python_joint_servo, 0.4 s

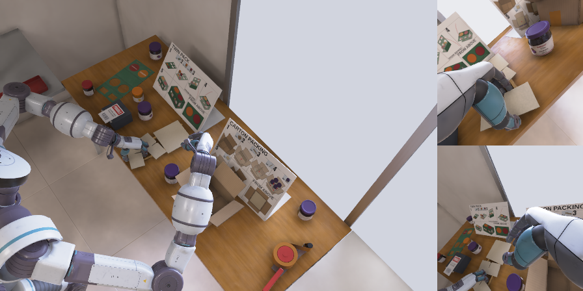R joints 85 42 -34 97 83 -72 52, 799 -127 358, -18 73 -66, 98 12 -14, 27, tips 21 34 153, 30 81 154, 6 82 155. L joints 86 54 -80 120 35 -63 59, 660 140 31, 1 0 -100, -96 27 -1, 66, tips 21 -14 153, 30 -100 155, 5 -101 155. Torso joints 434. Base. Camera 244 -902 1828, 37 39 -84, 77 -63 5
right.servo_j([1.478, 0.733, -0.600, 1.696, 1.442, -1.258, 0.900])
right.gripper.move(0.027)
right.move_thumb(0.021, 0.034, 0.153)
right.move_index(0.030, 0.081, 0.154)
right.move_middle(0.006, 0.082, 0.155)
left.servo_j([1.501, 0.945, -1.394, 2.103, 0.605, -1.101, 1.022])
left.gripper.move(0.066)
left.move_thumb(0.021, -0.014, 0.153)
left.move_index(0.030, -0.100, 0.155)
left.move_middle(0.005, -0.101, 0.155)
torso.move(0.434)
base.move(0.000, 0.000, 0.000)

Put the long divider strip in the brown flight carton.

right.move_index(0.030, 0.081, 0.155)
right.move_middle(0.005, 0.081, 0.154)
left.servo_j([1.518, 0.948, -1.379, 2.118, 0.633, -1.124, 1.013])
left.gripper.move(0.051)
left.move_thumb(0.021, -0.019, 0.153)
left.move_index(0.030, -0.097, 0.154)
left.move_middle(0.005, -0.100, 0.154)
